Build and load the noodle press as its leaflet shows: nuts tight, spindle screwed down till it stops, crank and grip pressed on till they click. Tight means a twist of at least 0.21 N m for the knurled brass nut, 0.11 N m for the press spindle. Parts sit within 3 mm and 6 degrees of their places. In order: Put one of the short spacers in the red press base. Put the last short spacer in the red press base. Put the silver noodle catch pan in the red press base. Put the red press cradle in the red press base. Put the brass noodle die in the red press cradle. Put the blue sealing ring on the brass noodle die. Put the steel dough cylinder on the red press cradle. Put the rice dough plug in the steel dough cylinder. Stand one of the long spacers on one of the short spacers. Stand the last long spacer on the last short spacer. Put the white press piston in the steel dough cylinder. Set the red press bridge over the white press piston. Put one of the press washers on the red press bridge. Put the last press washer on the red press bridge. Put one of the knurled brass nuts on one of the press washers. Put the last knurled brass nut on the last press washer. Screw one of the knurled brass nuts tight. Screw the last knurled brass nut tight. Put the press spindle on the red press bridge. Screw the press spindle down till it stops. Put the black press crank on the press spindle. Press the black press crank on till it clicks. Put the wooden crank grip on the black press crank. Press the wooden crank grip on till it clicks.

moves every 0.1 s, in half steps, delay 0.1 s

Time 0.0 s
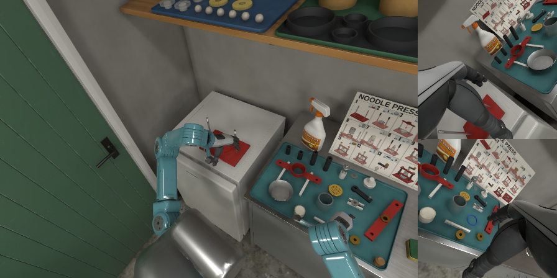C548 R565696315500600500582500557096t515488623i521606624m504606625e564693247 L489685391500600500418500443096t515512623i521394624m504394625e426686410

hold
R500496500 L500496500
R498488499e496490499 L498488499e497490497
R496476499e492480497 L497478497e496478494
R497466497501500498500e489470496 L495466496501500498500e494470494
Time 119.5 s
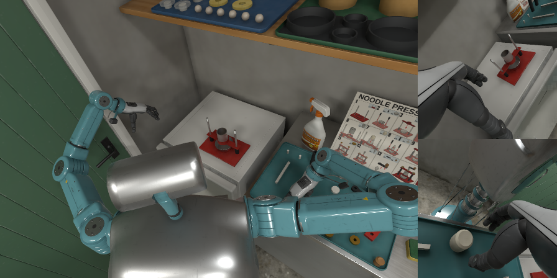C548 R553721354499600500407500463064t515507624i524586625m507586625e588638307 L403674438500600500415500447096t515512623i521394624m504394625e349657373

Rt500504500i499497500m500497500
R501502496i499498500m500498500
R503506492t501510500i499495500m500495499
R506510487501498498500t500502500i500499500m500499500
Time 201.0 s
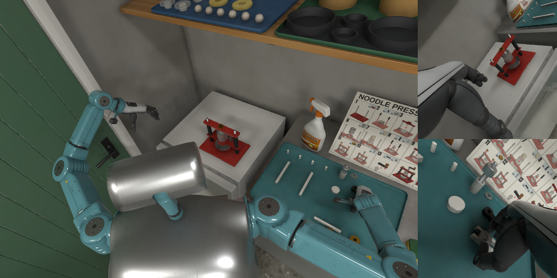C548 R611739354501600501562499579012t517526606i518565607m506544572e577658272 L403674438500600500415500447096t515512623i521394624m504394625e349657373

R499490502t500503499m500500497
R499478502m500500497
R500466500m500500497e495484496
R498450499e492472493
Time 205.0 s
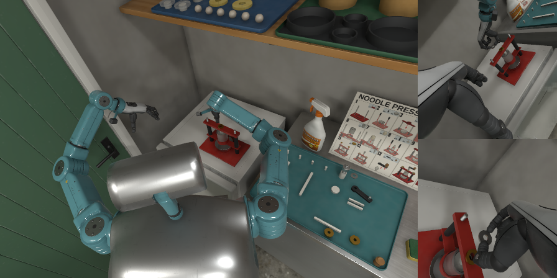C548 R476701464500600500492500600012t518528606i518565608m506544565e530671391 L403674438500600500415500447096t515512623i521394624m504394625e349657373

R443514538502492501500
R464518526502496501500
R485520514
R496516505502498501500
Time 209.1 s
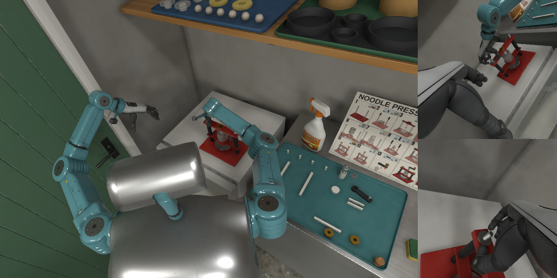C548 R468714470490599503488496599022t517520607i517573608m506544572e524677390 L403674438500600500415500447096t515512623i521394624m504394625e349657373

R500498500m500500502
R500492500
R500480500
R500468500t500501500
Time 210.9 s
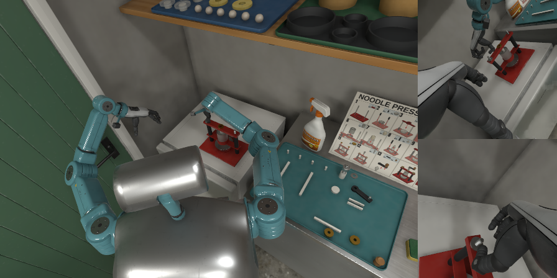C548 R468706470490599503488495599022t517521607i517572607m506544574e526679394 L403682438500600500415500447096t515512623i521394624m504394625e351674377

Re504522512 L500536500e506554513
Re502520511 L501532498e506548513
R500500500e501516509 L501526498e505542510
R499502502e502512507 L501518498e506532508
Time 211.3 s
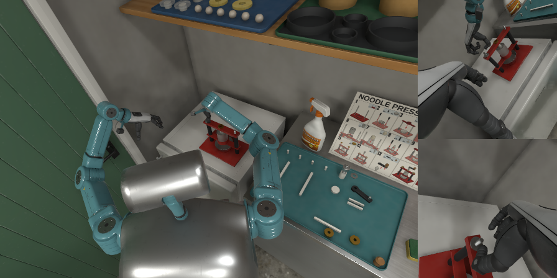C548 R468706470490599503488495599022t517521607i517572607m506544574e526683396 L403689438500600500415500447096t515512623i521394624m504394625e352685379

R500502500 Le506520506
hold
hold
hold
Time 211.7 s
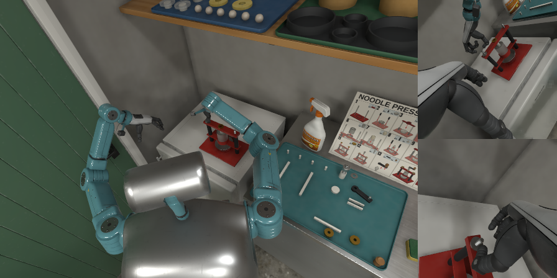C548 R468706470490599503488495599022t517521607i517572607m506544574e526683397 L403691438500600500415500447096t515512623i521394624m504394625e353687380

hold
hold
R500492500t500499500i500501500
R503484497
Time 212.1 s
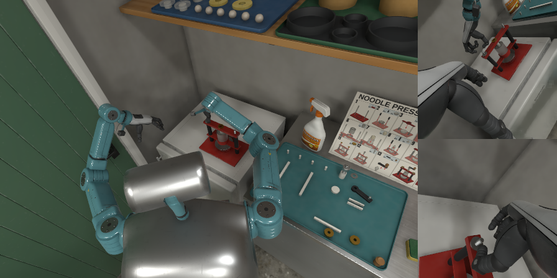C548 R468706470490599503488496599022t517521607i517572607m506544574e526683397 L403691438500600500415500447096t515512623i521394624m504394625e353687380

R518476491500498500500
R537476483500496500500
R563484471500494500500
R579496459501494498500
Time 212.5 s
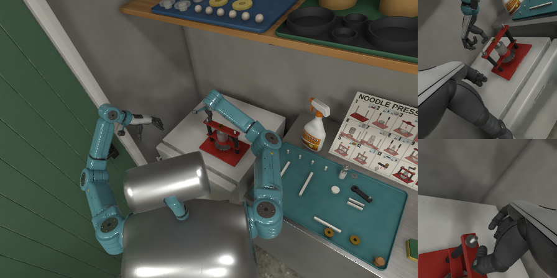C548 R473702467490599504486495599023t516520607i517573607m506544574e534683395 L402691438500600500415500447096t515512623i521394624m504394625e353687380

R594502454499492497500
R599506451499490497500
R604506449499490497500
R604504449498490499500
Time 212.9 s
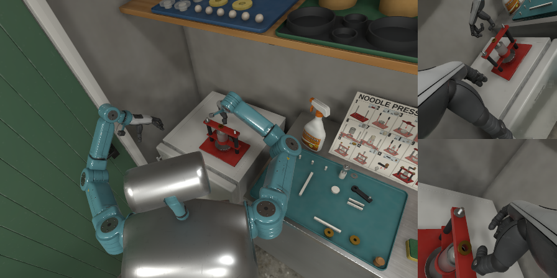C548 R492702458491600504480495598023t516520607i517573607m506544574e553687387 L403691438500600500415500447096t515512623i521394624m504394625e353687380

R604504449498490499500e589502437
R602504448499490497500
R602504448499490497500
R602504448499490497500
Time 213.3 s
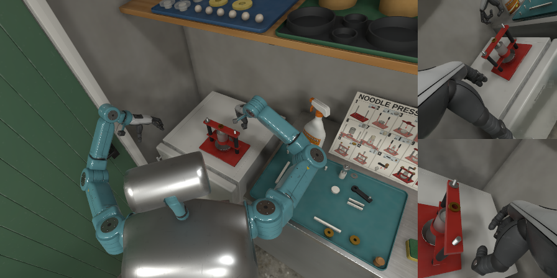C548 R514703447492600503473495596023t516520607i517573607m506544574e571688373 L403691438500600500415500447096t515512623i521394624m504394625e353687380

R604504449497490497500
R604504449498490499500
R602504450498490499500
R602504448499490497500
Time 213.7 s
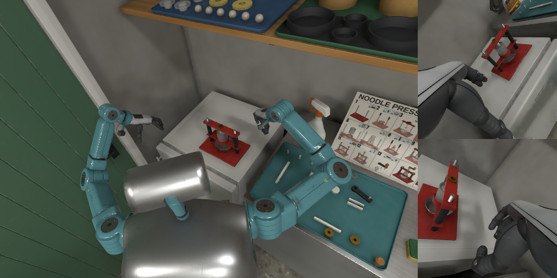C548 R535703436493600502467496594023t516520607i517573607m506544574e584686354 L403691438500600500415500447096t515512623i521394624m504394625e353687380

R602504448499492497500
R604504449499492497500
R603504451499490497500
R602504450501490498500
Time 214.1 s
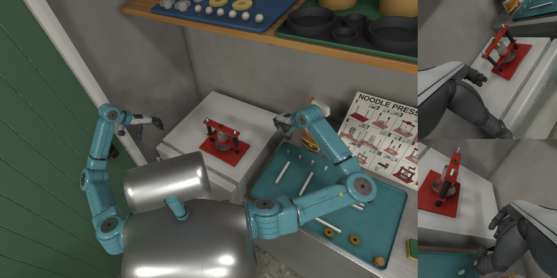C548 R557704425495600502460497592023t516520607i517573607m506544574e590677336 L403691438500600500415500447096t515512623i521394624m504394625e353687380

R602504448501490498500
R602504448499490497500
R603502451499490497500
R602504450499490497500e498484463
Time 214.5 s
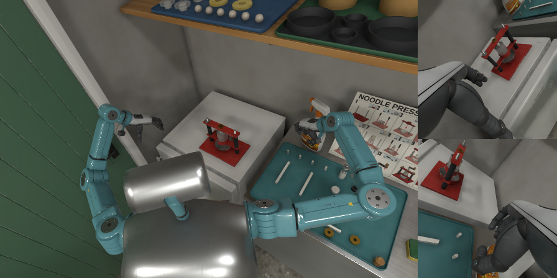C548 R578705414496600501454497589023t516520607i517573607m506544574e591668323 L403691438500600500415500447096t515512623i521394624m504394625e353687380

R602504448501492498500
R602504448501492498500
R602504448499490497500 L500500500
R602506448499490497500
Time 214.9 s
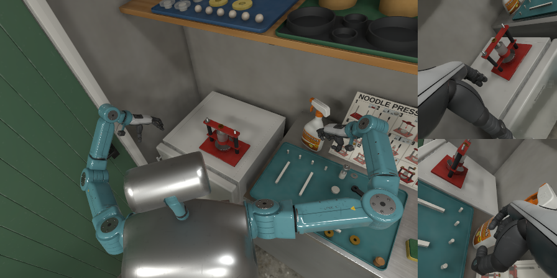C548 R600706404497600502448497585023t516520607i517573607m506544574e591667319 L403691438500600500415500447096t515512623i521394624m504394625e353687380

R602512450499490497500
R598522453499490497500
R583550461499492497500
R563578469499494497500
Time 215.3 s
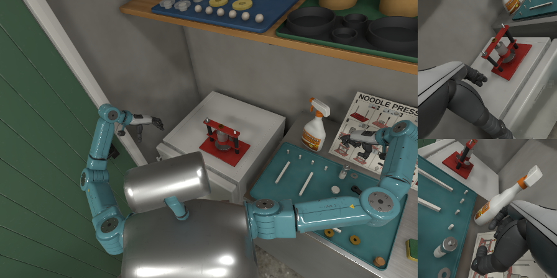C548 R621709393497600502442496582023t516520607i517573607m506544574e591671325 L403691438500600500415500447096t515512623i521394624m504394625e353687380

R539592479
R518594491499498497500
R505582498
R500566500
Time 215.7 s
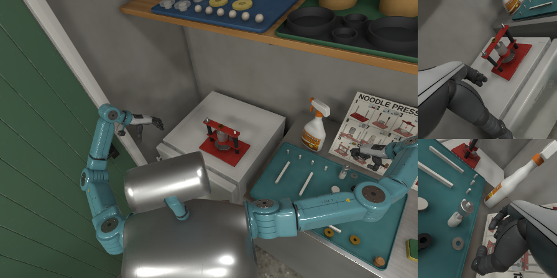C548 R628727390498600502440497580023t516520607i517573607m506544574e591675329 L403691438500600500415500447096t515512623i521394624m504394625e353687380

R500544500
R500526500
R500512500
hold
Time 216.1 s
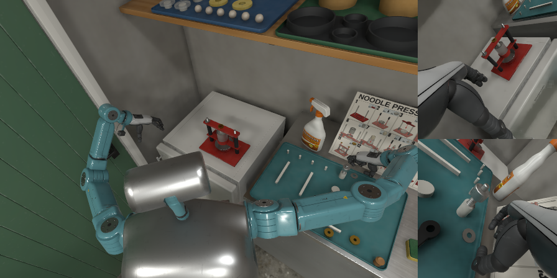C548 R628736390499600502440498580023t516520607i517573607m506544574e591677329 L403691438500600500415500447096t515512623i521394624m504394625e353687380

hold
hold
R496500499
R491502495
R485506489
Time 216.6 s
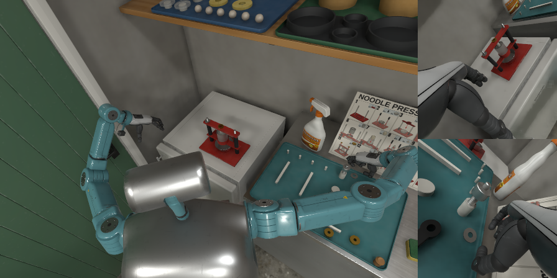C548 R627736390499600502440498580023t516520607i517573607m506544574e591676328 L403691438500600500415500447096t515512623i521394624m504394625e353687380

R482510485498500499500
R484516486
R488522492
R493520496
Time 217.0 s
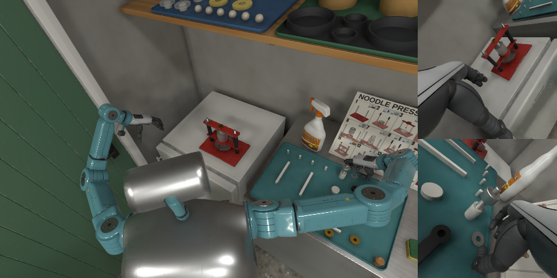C548 R624739387499600501440499580023t516520607i517573607m506544574e591673324 L402691438500600500415500447096t515512623i521394624m504394625e353687380

R499514497
R500510500
R500510500
hold
